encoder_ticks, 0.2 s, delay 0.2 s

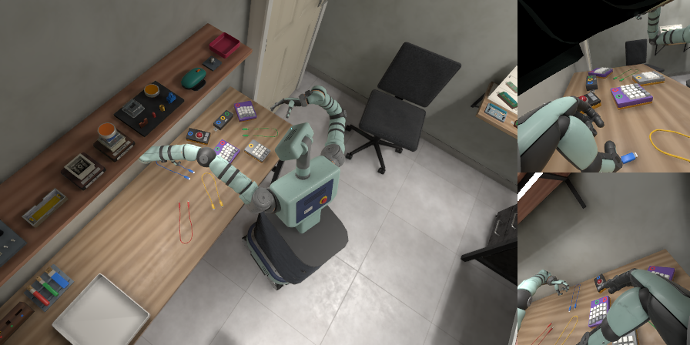R joints 71 66 1 127 -101 84 -101, 439 -98 303, -27 92 -29, 94 18 -30, 81, tips 13 -10 103, 18 89 104, 3 90 105. L joints 124 43 141 50 -32 -163 -19, 555 396 100, -52 -35 -78, -55 83 0, 14, tips 14 -21 90, 14 -59 91, 5 -37 62. Torso joints 99. Base. Camera -217 670 1533, 31 -35 -88, -57 -81 12
2857,2798,2059,3490,900,3004,897,81,13,-10,103,18,89,104,3,90,105,3461,2536,3656,2615,1684,194,1832,14,14,-21,90,14,-59,91,5,-37,62,99,0,0,2048

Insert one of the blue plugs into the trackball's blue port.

2856,2798,2060,3490,901,3004,897,81,13,-10,103,18,89,104,3,90,105,3385,2516,3657,2577,1709,211,1780,14,14,-21,90,15,-59,91,5,-37,62,99,0,0,2048
